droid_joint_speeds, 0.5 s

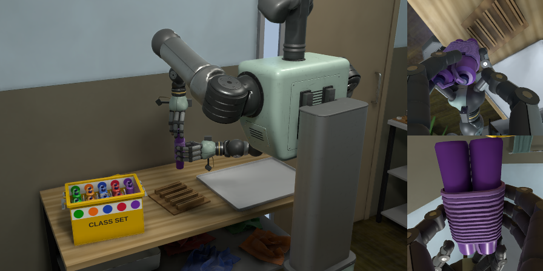R joints 37 33 -79 92 16 6 -44, 590 75 289, 57 82 -1, -82 57 0, 67, tips 0 -44 145, 23 41 146, 0 41 146, -23 41 146. L joints 112 3 -128 69 -66 34 -68, 619 60 363, -4 3 -100, 72 -69 -5, 67, tips 0 18 145, 23 -26 147, 0 -67 146, -23 -64 147. Torso joints 929. Base. Camera -846 928 963, 78 -53 -35, -56 -83 -1

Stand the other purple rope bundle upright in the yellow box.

[0.00, 0.00, 0.00, -0.01, 0.00, 0.01, 0.00, 0.58, 0.000, 0.000, 0.000, 0.000, 0.000, 0.000, 0.000, 0.000, 0.000, 0.000, 0.000, 0.000, -0.01, -0.01, 0.00, -0.01, 0.00, 0.00, 0.00, 0.60, 0.000, -0.013, -0.001, 0.000, 0.000, 0.000, 0.000, 0.006, 0.002, 0.000, 0.000, 0.000, 0.000, 0.000, 0.000, 0.000]
